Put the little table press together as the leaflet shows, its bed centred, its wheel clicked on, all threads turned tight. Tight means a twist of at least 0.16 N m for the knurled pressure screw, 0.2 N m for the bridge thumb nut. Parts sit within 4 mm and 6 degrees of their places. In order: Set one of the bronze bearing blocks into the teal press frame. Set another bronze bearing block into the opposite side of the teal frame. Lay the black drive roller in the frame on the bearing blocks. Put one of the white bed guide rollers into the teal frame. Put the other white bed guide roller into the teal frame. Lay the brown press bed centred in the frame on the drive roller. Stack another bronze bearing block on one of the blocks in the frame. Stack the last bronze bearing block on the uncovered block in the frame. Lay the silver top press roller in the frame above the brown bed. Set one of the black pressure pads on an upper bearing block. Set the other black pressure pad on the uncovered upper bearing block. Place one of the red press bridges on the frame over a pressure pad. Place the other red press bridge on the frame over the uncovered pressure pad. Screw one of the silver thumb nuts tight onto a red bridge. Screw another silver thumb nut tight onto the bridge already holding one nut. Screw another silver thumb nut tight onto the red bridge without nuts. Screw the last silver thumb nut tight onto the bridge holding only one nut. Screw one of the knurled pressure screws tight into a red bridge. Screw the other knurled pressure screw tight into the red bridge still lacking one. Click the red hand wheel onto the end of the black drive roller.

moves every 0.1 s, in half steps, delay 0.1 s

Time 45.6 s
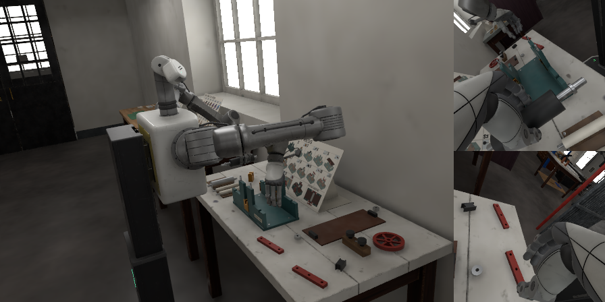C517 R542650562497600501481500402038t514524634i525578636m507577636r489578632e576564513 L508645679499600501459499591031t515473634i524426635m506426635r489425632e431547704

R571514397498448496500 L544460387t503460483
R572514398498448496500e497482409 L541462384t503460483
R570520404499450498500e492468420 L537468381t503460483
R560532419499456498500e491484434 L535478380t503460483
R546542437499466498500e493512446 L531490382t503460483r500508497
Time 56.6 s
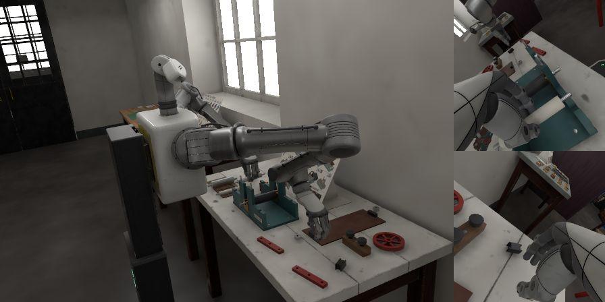C517 R567665529498600499541500409038t514524634i525578636m507577636r489578632e574565485 L513658654500600500461500592016t516466634i524434635m507434635r489435631e443557706

L499502498t503467486
L499512498t503467486
L498526496499502498500t503467486
L498532496499504498500t503467486
L497534499t503467486
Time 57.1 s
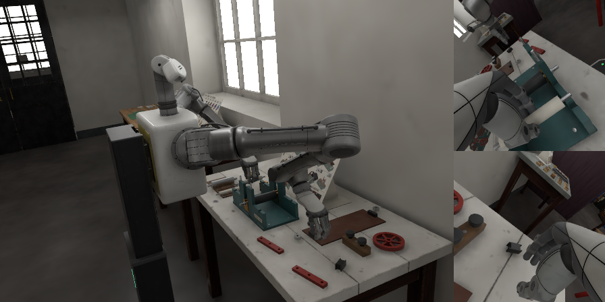C517 R567665529498600499541500409038t514524634i525578636m507577636r489578632e574565485 L513663653500600500462500592016t516466634i524434635m507434635r489435631e444561706

L499532498t503467486
L498526496502500499500t503467486
L498518496t502467486
L499512498t502467486
L499506498t502467486
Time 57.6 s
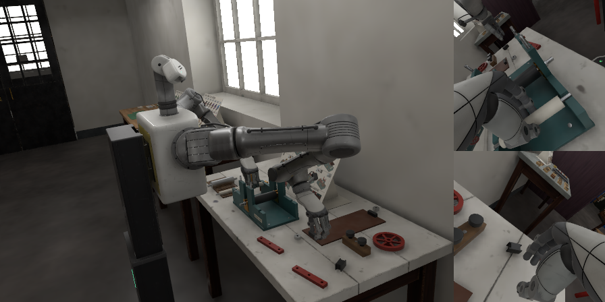C517 R567665529498600499541500409038t514524634i525578636m507577636r489578632e574565485 L513670653500600500462500593016t516466634i524434635m507434635r489435631e446566706

Lt502467486m499511496
R499500498 Lt502467486
Lt502467486
Lt501475491i499515495m500508497
Lt500491498i500505499m500503499r500501500
Lt500501500i499500500m500499500r500499500
L497502499500502500500i499499500
Lm500499500r500499500
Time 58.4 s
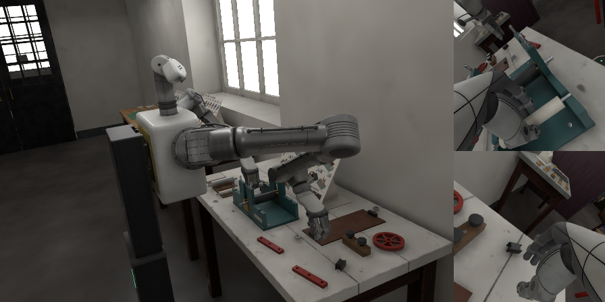C517 R567665529498600499541500409038t514524634i525578636m507577636r489578632e574565485 L513670653501600500463500593019t515469634i524433636m506433636r489434631e446566706

L497500499t500500499i500499500m500499500r500499500
L499494498t500502500i500497500m500497500r500497500
L499476498t499506500i500493500m500493500r500492500
L493456503t499506500i501493499m500493499r500492500
L470456531500498500500t499504500
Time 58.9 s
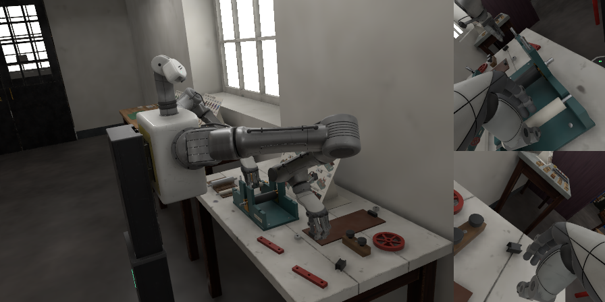C517 R567665529498600499541500409038t514524634i525578636m507577636r489578632e574565485 L513666654501600500463500593030t515473634i524426636m507427635r489427631e445563706

L446470565t500501500i501498500m500498500
L429498586500496500500
L425524590e437502498
L431540580499498503500e455510499
L445542567e473514499
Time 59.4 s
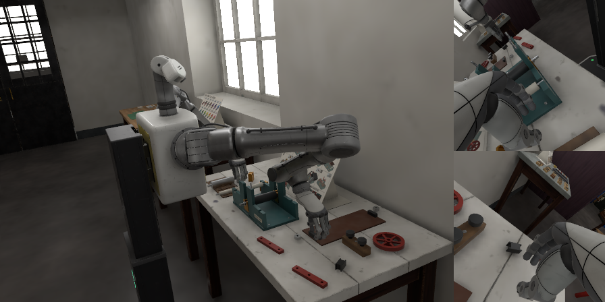C517 R567665529498600499541500409038t514524634i525578636m507577636r489578632e574565485 L495667675500600499461501592034t514474634i525424636m507425635r489425631e425560706

L460538547
L473532528502498499500
L486518513
L495504503
hold
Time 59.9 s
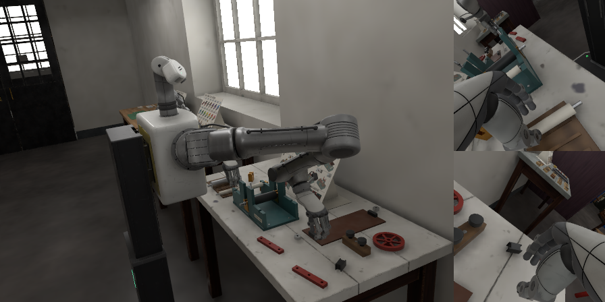C517 R567665529498600499541500409038t514524634i525578636m507577636r489578632e574565485 L489674683501600500460501592034t514474634i525424636m507425635r489425631e422563706

hold
L493512494501500502500
L488526492501502502500
L489532494
L493530494
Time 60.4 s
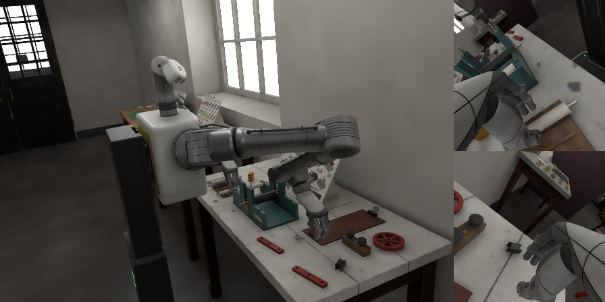C517 R567665529498600499541500409038t514524634i525578636m507577636r489578632e574565485 L487679682500600500461500592034t514474634i525424636m507425635r489425631e423566706

L496528495
L498524496
L497514497
hold
hold
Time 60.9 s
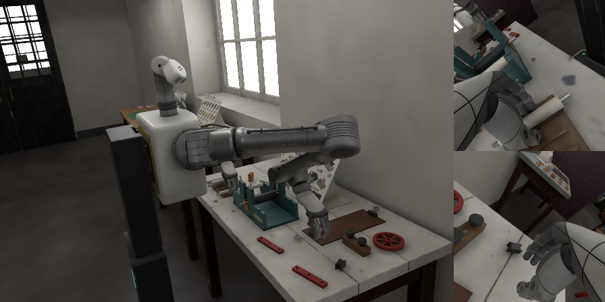C517 R567665529498600499541500409038t514524634i525578636m507577636r489578632e574565485 L487685682500600500461500592034t514474634i525424636m507425635r489425631e425569707

hold
Lt500497501i500504500m500504500r500504500
Lt501494501i500508500m500507500r500507500
L501498497500502500500t501491500i500510500m500510500r500510500
Lt501494500i500506500m500505500r500505500
L499498498t501495500i500501500m500501500r500506500
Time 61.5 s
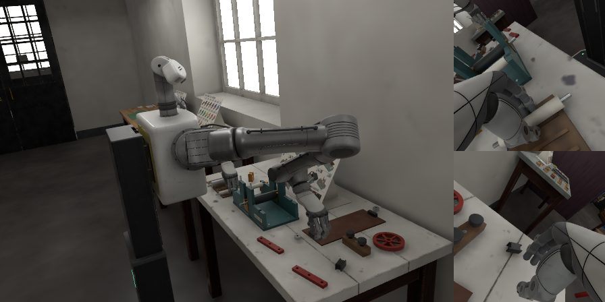C517 R567665529498600499541500409038t514524634i525578636m507577636r489578632e574565485 L487685682500600500461500592020t515468635i525432636m507432636r489433632e425570707

Lt501492498i499505498m500502499r500505500
L497496499t501492497r500502499
L499478498t501490497i499508498m500505498r500503499
L501452497t501489497
L503418492t501488497i499508498r500502499
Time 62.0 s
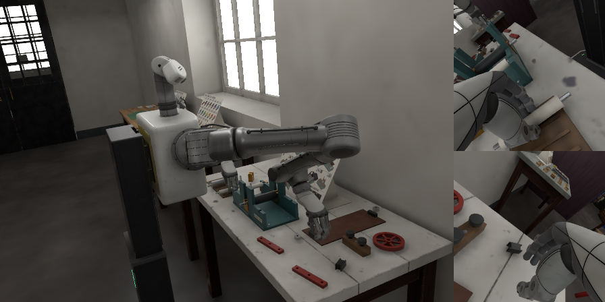C517 R567665530498600499541500409038t514524634i525578636m507577636r489578632e574565485 L487680682500600500461500592018t516468634i525434636m507433635r489435632e423566706

L509394481t501486497r500503499
L519388465t501485496i499508498m500504499
L531394448t501484496r500502499
L543408431t501483495i499510497m499505499
L550422417t501482494m499505498r500503499e533474500
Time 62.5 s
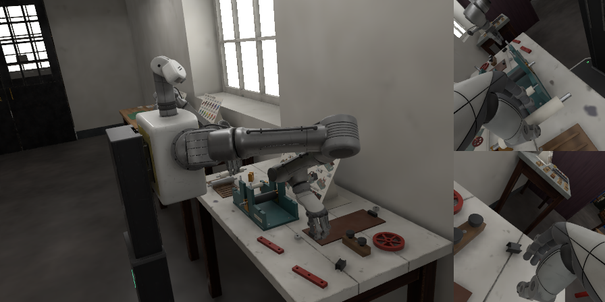C517 R567665529498600499541500409038t514524634i525578636m507577636r489578632e574565485 L494653671500600501461499592017t516467635i525434636m507434636r489435631e419553704

L555436409t502481494i498511496r500503499
L558448402t502480494
L560458397t502479493i498512496m500506498
L560462397t502478493
L559468395t502477492i499513496
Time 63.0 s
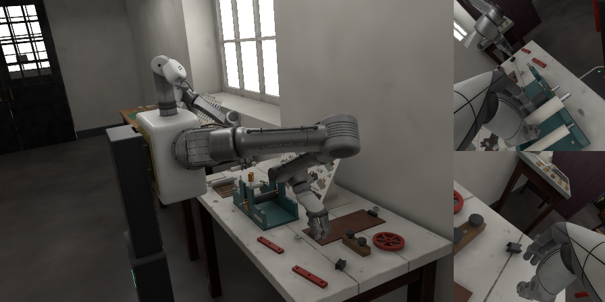C517 R567665529498600499541500409038t514524634i525578636m507577636r489578632e574565485 L510639645499600500461499592017t516467634i525434636m506434636r489435631e437549705

L559474393t502476491i499514495r500503499e617480481
L560482393499498498500t502475491m500507497e627478470
L560488391t502474491i498515495r500504499
L560498391t502473490i497515494
L558510392t502472489i497516494m499508496
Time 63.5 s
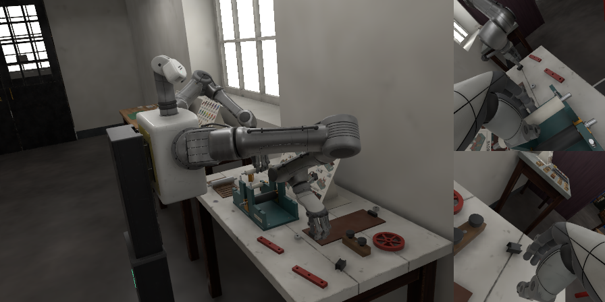C517 R567665529498600499541500409038t514524634i525578636m507577636r489578632e574565485 L527636616499600500461499592016t516467634i526434636m507434636r489435632e471542695

L552534399t502470489r500505498
L545556411t503469488i498517494
L530570437t503468487i497517493
L515576466t503467487i497518493m500509497
L503566488t503466486i497519493
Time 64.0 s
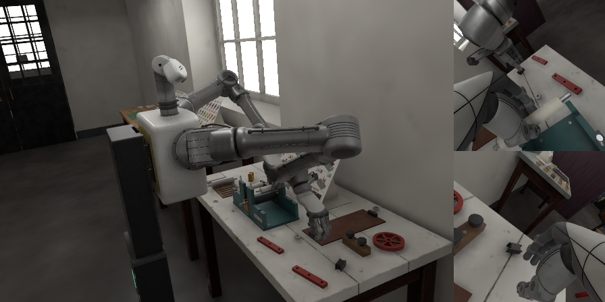C517 R567665529498600499541500409038t514524634i525578636m507577636r489578632e574565485 L537651596499600500461499592016t516467634i524434636m506434635r489435631e498548679

L497552499t503466485i498520492m500509496
L496528502t503465485m500510496
Lt503465485
Lt503465485
L498498501t503466486m499509496
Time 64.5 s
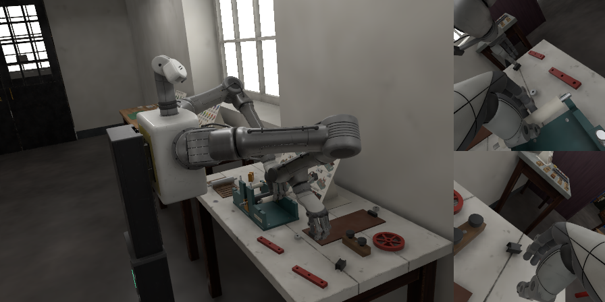C517 R567665529498600499541500409038t514524634i525578636m507577636r489578632e574565485 L537658596500600500461500592016t516467634i526435636m507434636r489435631e500553678

L498500501t502467487i497518493
L498512501501500497500t502468487
L498526501503500497500t502468487
L498532501503500497500t502469487
L498534501t502469487i497517493m500508496
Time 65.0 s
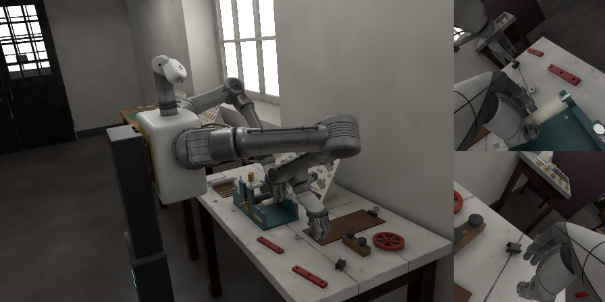C517 R567665529498600499541500409038t514524634i525578636m507577636r489578632e574565485 L538664596502600501461499592016t516467634i526435636m506434635r489435631e502555677

L496532500501500497500t502469487
L496526500t502468487i497518493
L497518499t502466486m500509496
L497512499t503465485i496519492
L498506501t503465485
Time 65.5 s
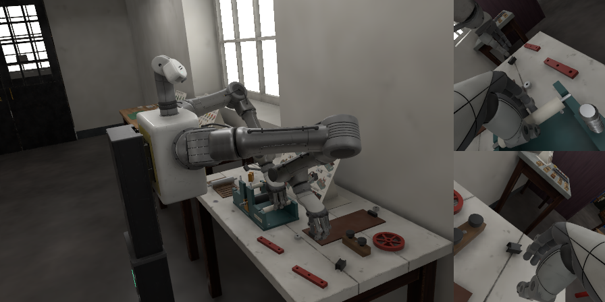C517 R567665529498600499541500409038t514524634i525578636m507577636r489578632e574565485 L538670596503600502461499592016t516467634i526435635m507434635r489435631e504560676

Lt503465485
Lt503465485m499510496
Lt502465485i498520492
R498496501500502500500 Lt502465485
R501490502503516501500 Lt502465485
R504484500505534502500 Lt502465485
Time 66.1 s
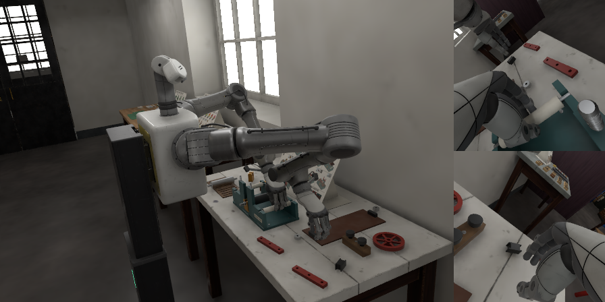C517 R567664529498600500536501407038t514524634i525578636m507577636r489578632e574564484 L538670596503600502461499592016t516466634i524435635m506434635r489435631e504561676

R509480500507554501500 Lt502465485
R512478501509570500500 Lt502465485
R513478500511580499500 Lt502465485
R513478500511582499500 Lt502465485
R512478501508582498500 Lt502465485
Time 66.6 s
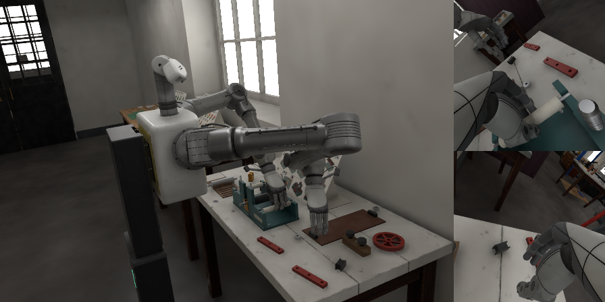C517 R572658530502599510465510407038t514524634i525578636m507577636r489578632e572561478 L538670596503600502461499592016t516467634i524435635m506434635r489435631e504561676

R512478503507582497500e492488477 Lt502465485
R513478505505584496500e491484476 Lt502465485
R512476503503582497500e490488474 Lt502465485
R512476503503582497500e488490470 Lt502465485
R513476505503582497500e487486473 Lt501465485
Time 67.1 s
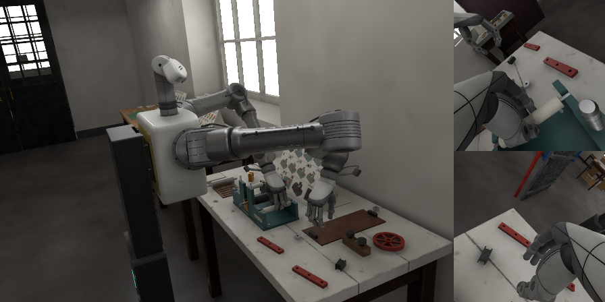C517 R576653531513599508413515453038t514524634i525578636m507577636r489578632e569557469 L538670596502600502461499592016t516467634i524435635m506434635r489435631e504561676

R513474505501582497500 Lt501465485i498519493
R514474507501582497500 Lt501465485
R516474506499582498500 Lt501465485
R515474504500582500500e483486468 Lt501465485r500506498
R515474504503584501500e480482467 Lt501465485
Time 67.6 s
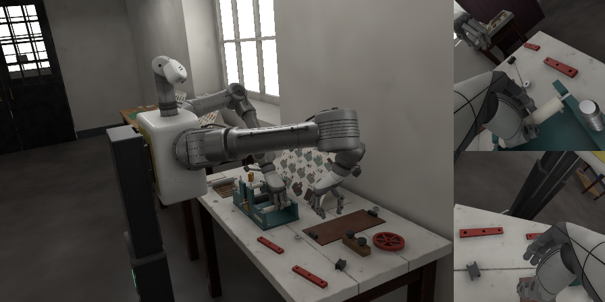C517 R580646531516599496406517529038t514524634i525578636m507577636r489578632e564553460 L538670596502600502461499592016t516466634i525435636m506434635r489435631e504561676

R515474504503582501500e479480468 Lt501466485
R515474504501582502500 Lt501466486
R516472506501582502500 Lt501466486i497518493m500509496
R516472506503582503500 Lt501466486
R515472504505582502500e471478467 Lt500467486
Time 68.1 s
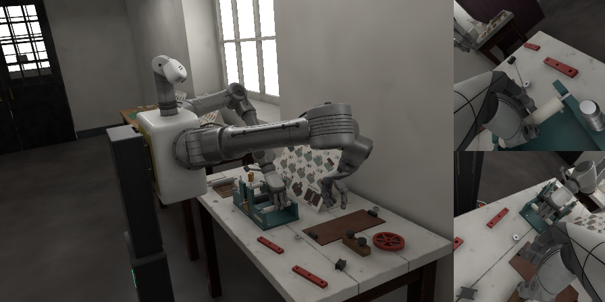C517 R585639532506599487454514588038t514524634i525578636m507577636r489578632e557547450 L538670596502600502461499592016t516466634i525435636m507434635r489435631e504561676

R516472501507584501500e471474471 Lt500467486
R516472501508582498500e469476470 Lt500467486
R513474500507580497500 Lt500466486
R512476501507578497500 Lt500466486
R511476504511576495500 Lt500466486
